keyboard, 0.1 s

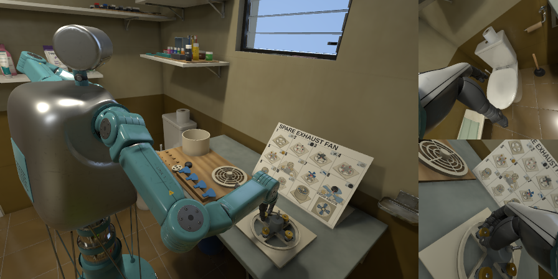R 232 583 610, -1 100 -1, 63 1 78, 18, tips 13 30 124, 23 63 125, 6 63 124. L -540 470 1221, 0 100 0, -28 0 -96, 96, tips 15 12 123, 21 -106 124, 4 -106 125. Base. Camera 627, 2 42 91, 100 -4 0

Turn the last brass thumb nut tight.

R> e10 x15
